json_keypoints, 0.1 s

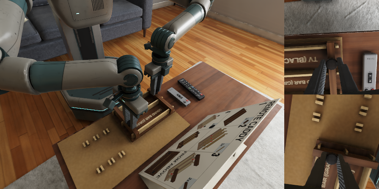R 638 -126 496, 0 0 -100, -100 -9 0, 26. L 562 74 499, 0 0 -100, -10 99 0, 26. Camera 915 -308 1014, -52 44 -73, 62 79 3
{"right": {"points": [638.1, -125.8, 616.2, 660.6, -124.2, 496.1, 615.2, -128.2, 496.3]}, "left": {"points": [562.5, 74.7, 618.9, 560.0, 97.5, 498.8, 564.7, 51.4, 498.9]}}

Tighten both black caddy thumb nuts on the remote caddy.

{"right": {"points": [638.2, -126.5, 616.4, 647.9, -126.0, 496.3, 627.9, -127.6, 496.4]}, "left": {"points": [562.8, 74.7, 619.1, 561.8, 84.6, 499.0, 563.7, 64.3, 499.1]}}
